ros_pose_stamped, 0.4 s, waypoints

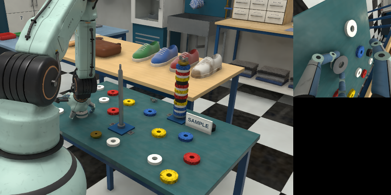R 338 342 27, 23 63 -74, 82 29 50, 95, tips 0 -16 147, 71 41 147, -60 34 146. Base. Camera -340 -626 612, 70 58 -41, 65 -76 2
pose: {position: {x: 0.3378, y: 0.3419, z: 0.0269}, orientation: {x: -0.479, y: -0.802, z: -0.351, w: 0.067}}
gripper: {position: 0.0949}
thumb: {thumb_x: 0.0000, thumb_y: -0.0155, thumb_z: 0.1465}
index: {index_x: 0.0710, index_y: 0.0411, index_z: 0.1468}
middle: {middle_x: -0.0596, middle_y: 0.0344, middle_z: 0.1465}
base: {forward: 0.0000, left: 0.0000, turn_left: 0.000}

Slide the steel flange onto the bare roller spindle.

pose: {position: {x: 0.3377, y: 0.3419, z: 0.0270}, orientation: {x: -0.479, y: -0.802, z: -0.351, w: 0.066}}
gripper: {position: 0.0731}
thumb: {thumb_x: 0.0000, thumb_y: -0.0158, thumb_z: 0.1471}
index: {index_x: 0.0709, index_y: 0.0411, index_z: 0.1469}
middle: {middle_x: -0.0414, middle_y: 0.0237, middle_z: 0.1479}
base: {forward: 0.0001, left: 0.0002, turn_left: 0.000}
